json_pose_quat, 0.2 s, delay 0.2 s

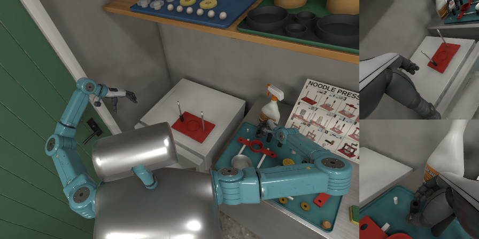R 443 -485 46, 25 49 -84, 89 -45 0, 38, tips 15 20 124, 24 73 126, 6 74 125. L 552 198 271, 0 0 -100, -50 86 0, 96, tips 15 12 123, 21 -106 124, 4 -106 125. Base. Camera -199 -162 986, 65 8 -76, -5 -99 -15
{"right": {"position": [0.443, -0.485, 0.046], "rotation": [0.150, -0.818, -0.500, -0.243], "gripper": 0.038, "thumb": [0.015, 0.020, 0.124], "index": [0.024, 0.073, 0.126], "middle": [0.006, 0.074, 0.125]}, "left": {"position": [0.552, 0.198, 0.271], "rotation": [0.001, 0.260, -0.966, 0.002], "gripper": 0.096, "thumb": [0.015, 0.012, 0.123], "index": [0.021, -0.106, 0.124], "middle": [0.004, -0.106, 0.125]}, "base": [0.000, 0.000, 0.000]}

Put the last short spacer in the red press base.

{"right": {"position": [0.443, -0.485, 0.044], "gripper": 0.031, "thumb": [0.015, 0.026, 0.124], "index": [0.024, 0.066, 0.126], "middle": [0.006, 0.069, 0.125]}}
